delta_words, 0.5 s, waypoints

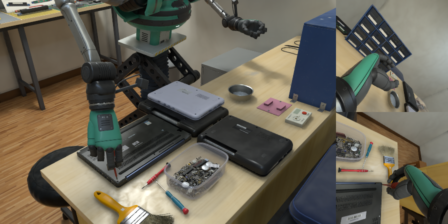R -151 491 592, -14 98 17, 27 20 -94, 10, tips 16 33 124, 25 59 125, 6 57 125, -10 44 56, -22 42 51. L 365 377 1314, -20 2 -98, -98 3 20, 42, tips 15 -18 124, 23 -75 126, 6 -75 125, -10 -40 66, -21 -39 60. Base. Camera 584, -1 51 86, 100 2 0

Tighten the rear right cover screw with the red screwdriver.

R right 2 down 6 tipaway 0 close 9t501517494i498492497m500494498r500500500l500500500 L right 0 open 1t500500500i500500500m500500500r500500500l500500500 B500500500
